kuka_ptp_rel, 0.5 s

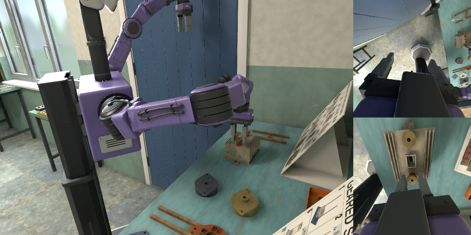R joints 112 49 66 103 -48 -96 37, 506 -213 97, 0 0 -100, 66 -75 0, 32. L joints 153 6 2 35 67 -163 69, 509 300 503, 0 0 -100, 0 -100 0, 94. Torso joints 670. Base. Camera 25 -925 543, 29 88 -37, 94 -34 -8

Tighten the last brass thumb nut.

R: PTP_REL {A1 -8.56, A2 1.66, A3 10.55, A4 -0.18, A5 -1.48, A6 -7.02, A7 -60.51}
L: PTP_REL {A1 -0.17, A2 0.00, A3 0.08, A4 -0.41, A5 0.81, A6 -0.92, A7 0.86}
